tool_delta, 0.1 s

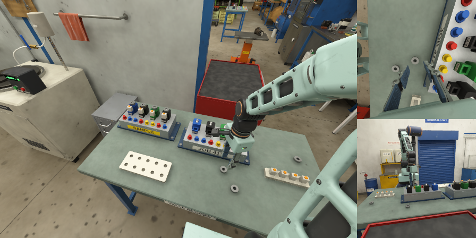R 211 551 324, 0 100 0, -16 0 99, 48. Base. Head 17 44. Camera 640, 0 69 72, 100 0 0

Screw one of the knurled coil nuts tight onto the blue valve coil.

R500500531500500476500 B500500500
